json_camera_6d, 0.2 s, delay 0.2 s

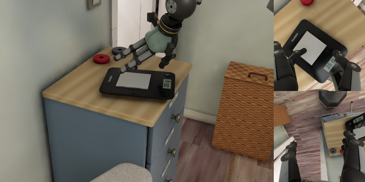R 215 -325 1073, -4 87 49, -52 41 -75, 126, tips 0 -75 145, 23 74 147, 0 74 147, -23 74 147. L 37 -79 968, -31 59 74, 89 -8 44, 74, tips 0 47 145, 23 -102 130, 0 -44 147, -23 -101 131. Camera 479, 4 -87 -50
{"right": {"position": [0.215, -0.325, 1.073], "rotation": [0.854, 0.283, -0.437, -0.519, 0.406, -0.752], "gripper": 0.126, "thumb": [0.000, -0.075, 0.145], "index": [0.023, 0.074, 0.147], "middle": [0.000, 0.074, 0.147], "ring": [-0.023, 0.074, 0.147]}, "left": {"position": [0.037, -0.079, 0.968], "rotation": [-0.321, -0.802, 0.504, 0.894, -0.082, 0.439], "gripper": 0.074, "thumb": [0.000, 0.047, 0.145], "index": [0.023, -0.102, 0.130], "middle": [0.000, -0.044, 0.147], "ring": [-0.023, -0.101, 0.131]}}

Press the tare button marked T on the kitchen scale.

{"right": {"position": [0.215, -0.325, 1.073], "rotation": [0.854, 0.283, -0.437, -0.520, 0.406, -0.752], "gripper": 0.126, "thumb": [0.000, -0.075, 0.145], "index": [0.023, 0.074, 0.147], "middle": [0.000, 0.074, 0.147], "ring": [-0.023, 0.074, 0.147]}, "left": {"position": [0.058, -0.072, 0.978], "rotation": [-0.369, -0.801, 0.471, 0.863, -0.108, 0.493], "gripper": 0.077, "thumb": [0.000, 0.048, 0.145], "index": [0.023, -0.103, 0.129], "middle": [0.000, -0.047, 0.147], "ring": [-0.023, -0.103, 0.129]}}
